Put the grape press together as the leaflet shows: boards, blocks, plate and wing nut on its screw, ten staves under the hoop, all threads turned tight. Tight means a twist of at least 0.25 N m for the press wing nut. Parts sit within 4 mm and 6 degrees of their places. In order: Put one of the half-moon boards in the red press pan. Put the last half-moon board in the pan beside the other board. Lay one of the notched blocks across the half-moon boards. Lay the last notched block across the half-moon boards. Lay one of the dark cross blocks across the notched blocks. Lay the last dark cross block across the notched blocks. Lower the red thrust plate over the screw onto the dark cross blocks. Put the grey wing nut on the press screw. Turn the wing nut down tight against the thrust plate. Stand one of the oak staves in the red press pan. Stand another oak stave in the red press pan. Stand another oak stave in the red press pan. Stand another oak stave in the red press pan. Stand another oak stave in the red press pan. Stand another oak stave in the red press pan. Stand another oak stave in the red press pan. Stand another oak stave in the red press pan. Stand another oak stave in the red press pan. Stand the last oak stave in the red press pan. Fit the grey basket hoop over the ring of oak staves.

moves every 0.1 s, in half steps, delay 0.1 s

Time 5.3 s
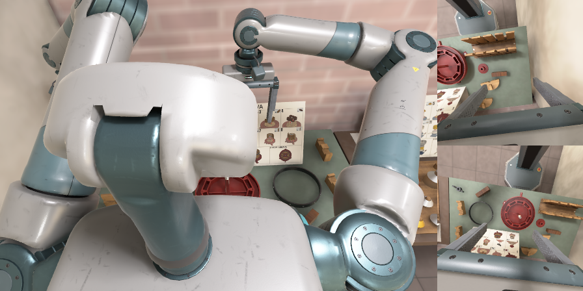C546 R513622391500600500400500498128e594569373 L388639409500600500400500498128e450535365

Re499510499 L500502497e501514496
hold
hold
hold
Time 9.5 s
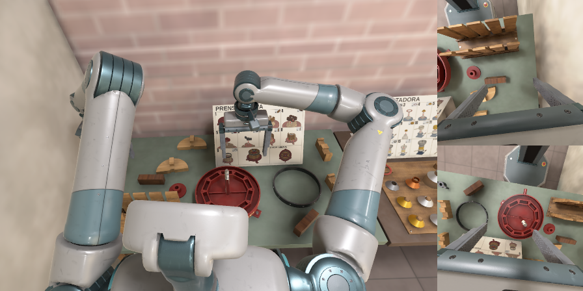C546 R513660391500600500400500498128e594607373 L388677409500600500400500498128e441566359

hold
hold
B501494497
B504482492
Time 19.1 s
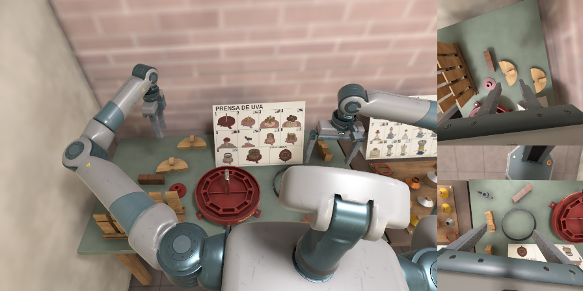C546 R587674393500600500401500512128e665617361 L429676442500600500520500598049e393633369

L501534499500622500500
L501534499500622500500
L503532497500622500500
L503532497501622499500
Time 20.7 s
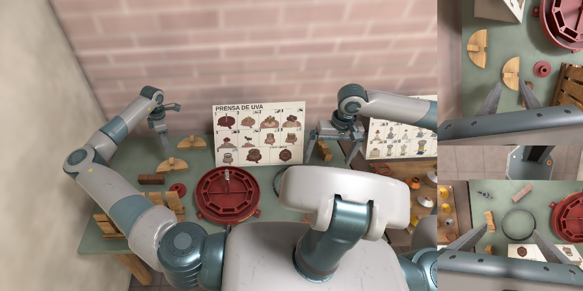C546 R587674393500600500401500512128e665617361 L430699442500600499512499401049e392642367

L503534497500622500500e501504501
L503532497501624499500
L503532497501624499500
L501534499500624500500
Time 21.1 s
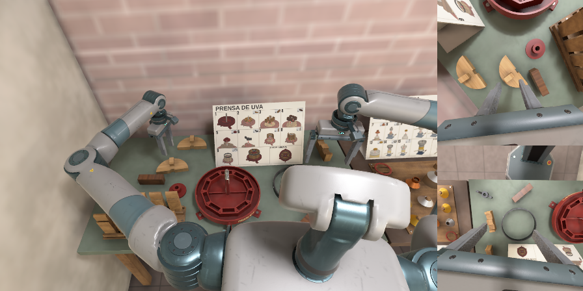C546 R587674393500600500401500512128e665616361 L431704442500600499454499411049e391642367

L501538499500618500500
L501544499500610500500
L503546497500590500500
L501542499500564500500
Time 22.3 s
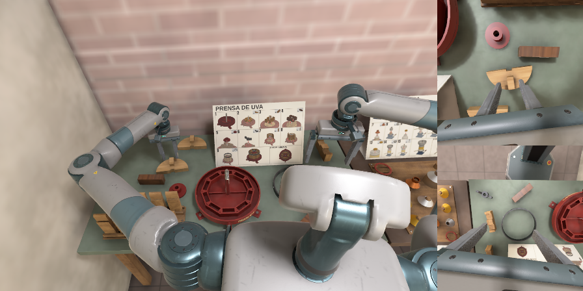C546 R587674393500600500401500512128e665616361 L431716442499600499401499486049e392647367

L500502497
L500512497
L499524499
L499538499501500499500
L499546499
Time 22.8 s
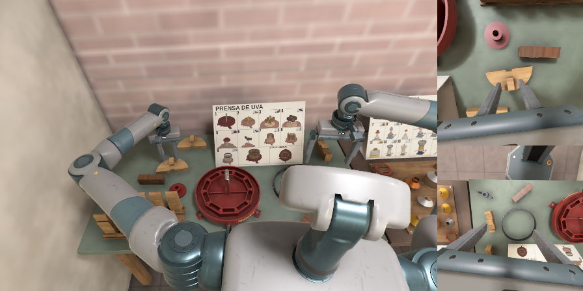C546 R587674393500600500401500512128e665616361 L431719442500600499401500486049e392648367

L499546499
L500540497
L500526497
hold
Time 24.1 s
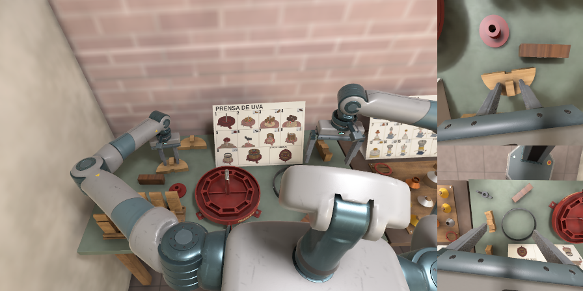C546 R587674393500600500401500512128e665616361 L430726442500600500401500486049e392651366

hold
L500500497500502500460
L500500497500502500460
L501500499500500500460
L501502499500500500478
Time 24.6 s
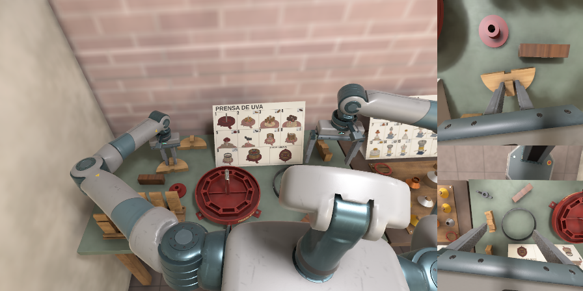C546 R587674393500600500401500512128e665616361 L430726441500600500401500487021e392651366

L501498499
L503484497
L508464494
L524432484
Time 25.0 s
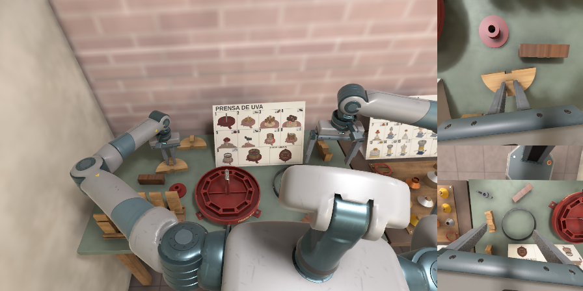C546 R587674393500600500401500512128e665617361 L430725441500600500401500487021e392650366

L545404471e494458500
L569380458500502500500
L588368447500504500500
L601362439500506500500
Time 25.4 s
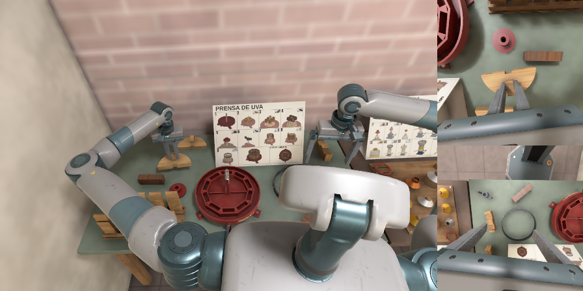C546 R587674393500600500401500512128e665617361 L440708436500600501401500488021e391643366

L607362436499506499500
L609362434497506500500
L611364432497506500500
L612364431499508501500e544424543
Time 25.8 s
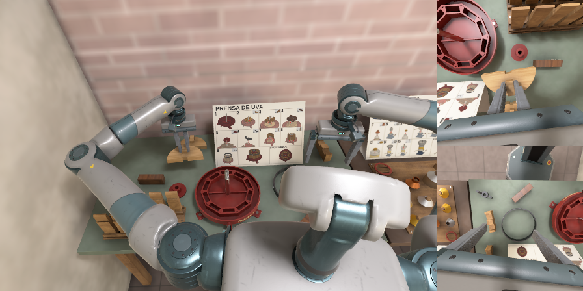C546 R587674393500600500401500512128e665617361 L457686426500600501400500491021e395636371

L614364432500508500500e550398540
L614362432499508499500e554384536
L612364431499506499500e563370530
L614378429497506500500e570384532
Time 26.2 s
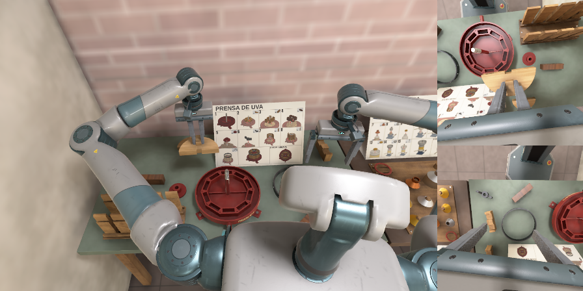C546 R587674393500600500401500512128e665617361 L473667417500600501400500495021e401624376

L614402429e574404533
L605464435500506500500e567446534
L593532445e554490536
L565602460499504499500e530536532
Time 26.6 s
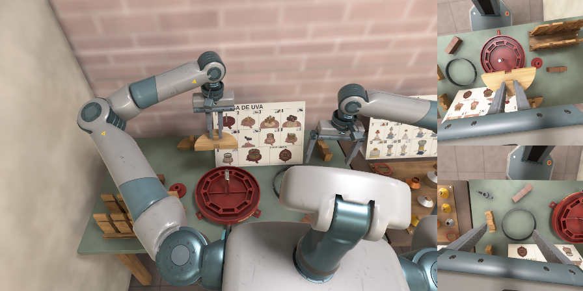C546 R587674393500600500401500512128e665617361 L490653407499600501400499498021e412608381

L539648474e512570528
L518672487e499588521
L507680493e493598516
L503672494
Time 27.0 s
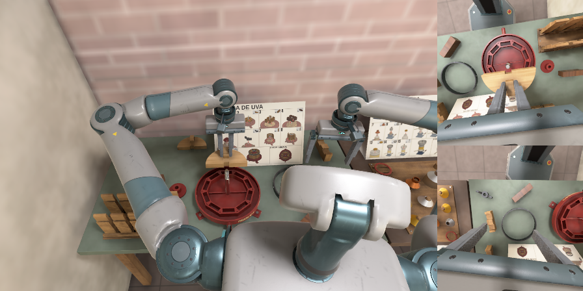C546 R587674393500600500401500512128e665617361 L497676404500600500400500499021e415616386

L500656494
L501622496
L500588497
L500550497
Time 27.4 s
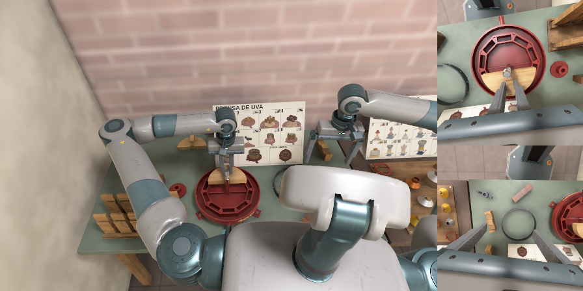C546 R587674393500600500401500512128e665617361 L497700403500600499400500499021e414630387

hold
hold
hold
hold
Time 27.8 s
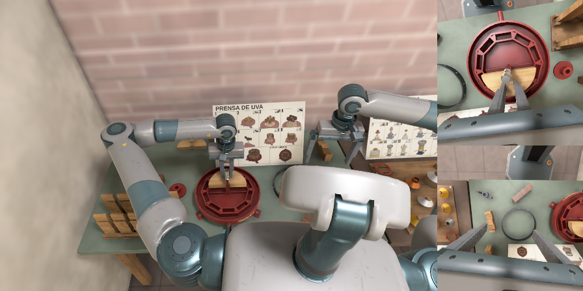C546 R587674393500600500401500512128e665617361 L497704403500600500400500499021e414634388

hold
L500502494
L498506490
L498510490
L498512493
L499514496
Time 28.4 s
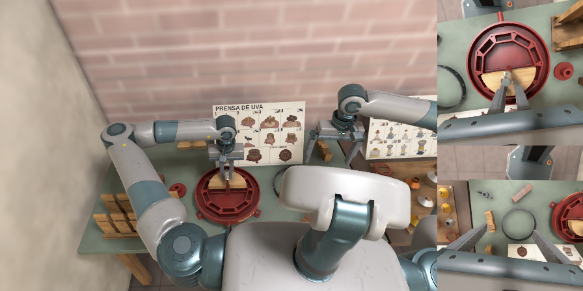C546 R587674393500600500401500512128e665617361 L497705402500600500400500499021e414635387

L500514497
L500514497
L501516499
L500516497
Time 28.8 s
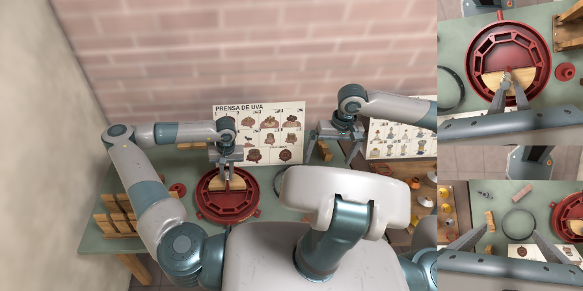C546 R587674393500600500401500512128e665617361 L497708402500600500400500499021e414636387

L500516497
L499516499
L499514499
L500514500
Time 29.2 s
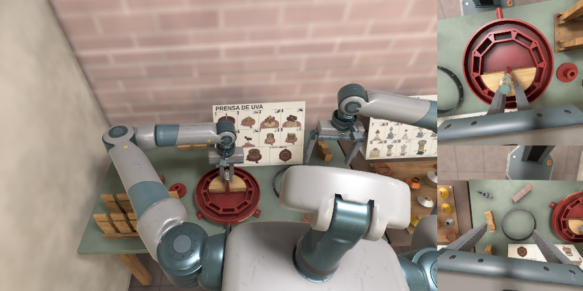C546 R587674393500600500401500512128e665617361 L497710402500600500400500499021e414637387

L501514499
L500516497
L500514497
hold
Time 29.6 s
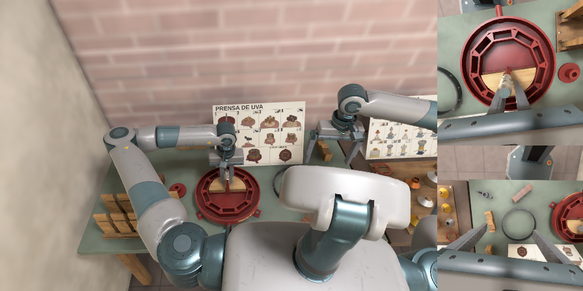C546 R587674393500600500401500512128e665617361 L497713402500600500400500499021e414639387

hold
L501500499
hold
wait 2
L499500499
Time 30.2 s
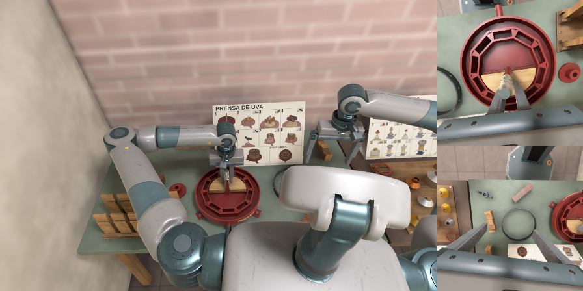C546 R587674393500600500401500512128e665617361 L497713402500600500400500499021e414639387

hold
L499500499500500500529
hold
hold
hold
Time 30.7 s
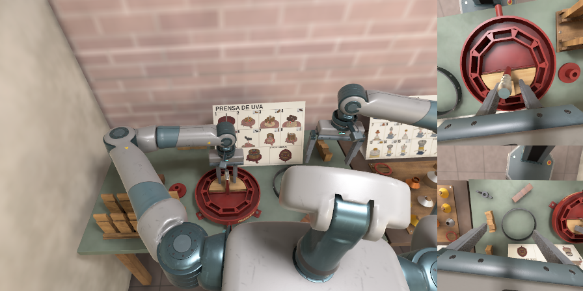C546 R587674393500600500401500512128e665617361 L497713402500600500400500499050e414639387

hold
L500500497
L500496497
L500482497
L499466501
L494442509
L483428529
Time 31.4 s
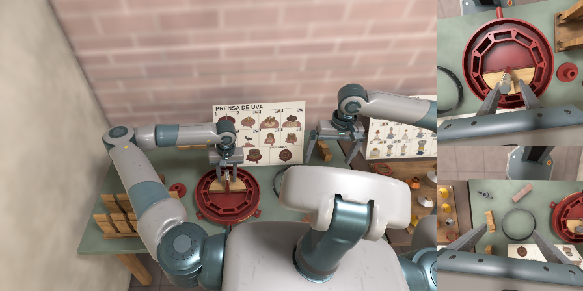C546 R587674393500600500401500512128e665617361 L497708402500600500400500499050e414637387

L464424563
L443436598
L427456627
L420476640e487488490
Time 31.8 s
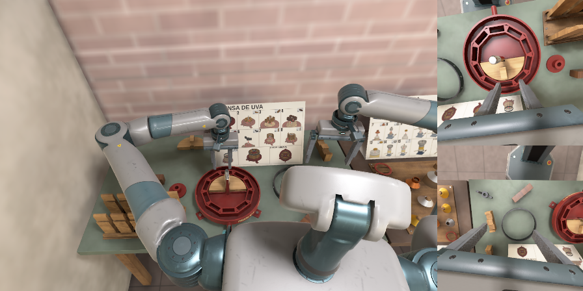C546 R587674393500600500401500512128e665617361 L490697416500600499400500499050e411632385

L416492647e499494499
L414502648e510496507
L413508650
L413510650
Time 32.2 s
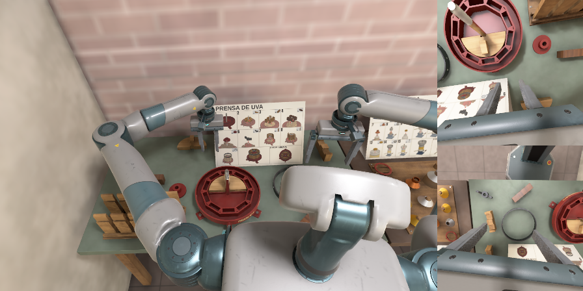C546 R587674393500600500401500512128e665617361 L478696436501600498400501499050e410631385

L413512650504498501500
L416520647
L418534641
L424552633
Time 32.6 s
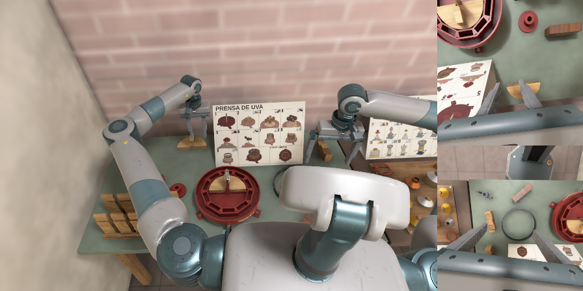C546 R587674393500600500401500512128e665617361 L462699463501600499400501498050e419633390

L436578608
L450596583
L470590551
L483570526
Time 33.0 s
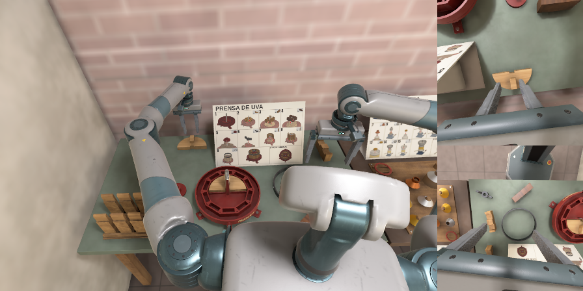C546 R587674393500600500401500512128e665617361 L453711478501600499400501498050e431640397

L494542509
L499522501
hold
L500504500501500501500
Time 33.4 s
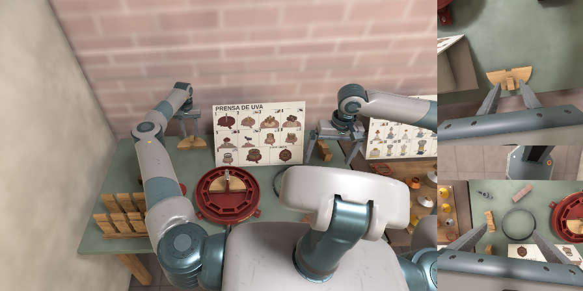C546 R587674393500600500401500512128e665617361 L452717480500600500400500498050e432642397

hold
L501500499
L501506499
L501518499
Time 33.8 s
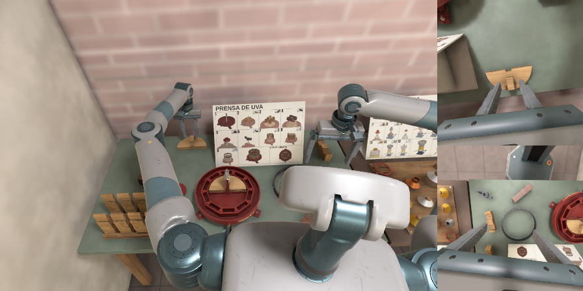C546 R587674393500600500401500512128e665617361 L452717480500600500400500498050e432643397

L501532499
L500544500
L500546500
L499542499
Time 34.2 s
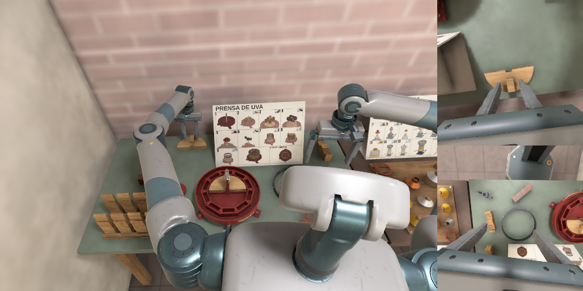C546 R587674393500600500401500512128e665617361 L453722480500600500400500498050e433645397

L499530499
hold
L501508499
hold
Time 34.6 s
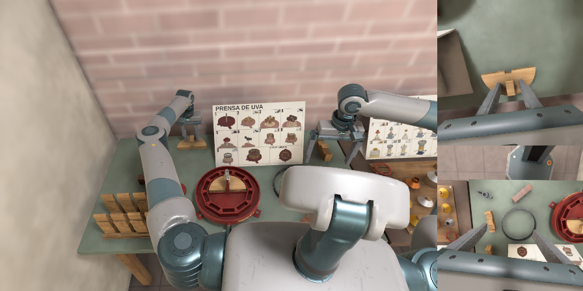C546 R587674393500600500401500512128e665617361 L452726480500600500400500498050e434648398

hold
hold
L500500497500498500460
L500500497500498500460
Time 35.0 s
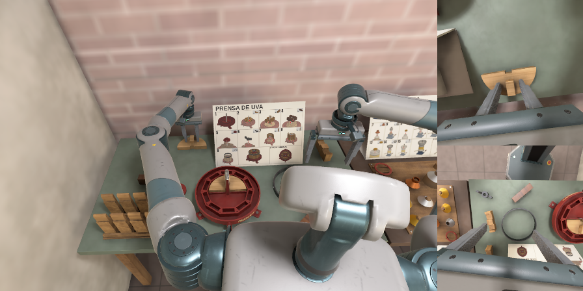C546 R587674393500600500401500512128e665617361 L453727480500600500400500498048e435648398

L500500497500500500467
hold
L500496497
L500482494
L501464487500498500500
L507436465500492500500
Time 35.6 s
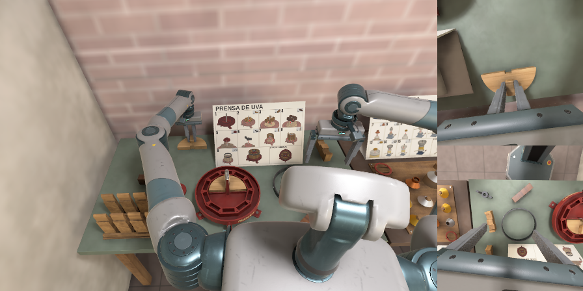C546 R587674393500600500401500512128e665617361 L453726480500600500400500498021e434648398

L511414438500482500500
L519396406500462500500
L521390384499440499500e396440446
Re499500501 L524394372499418499500e406442445
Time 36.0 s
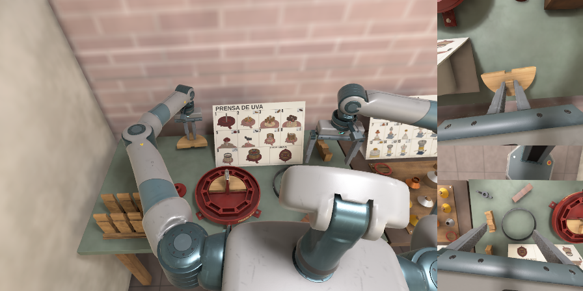C546 R587674393500600500401500512128e665617361 L454715473499600501401499489021e423641393

L524402372497404497500
L525408374496396499500
L527410375497392497500
L531408377497388500500
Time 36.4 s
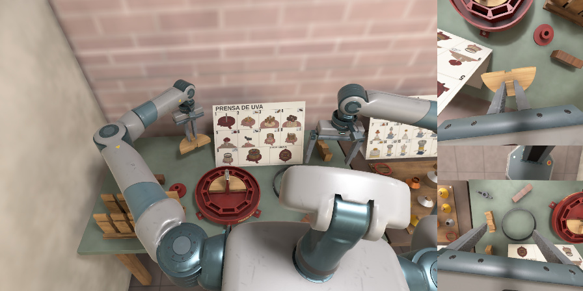C546 R587674393500600500401500512128e665617361 L458698453499600501417500444021e409632384

L534408377499388499500e463454464
L539406379499386499500e470438465
L545408382499386499500e480426469
L549406383497386497500e487416470
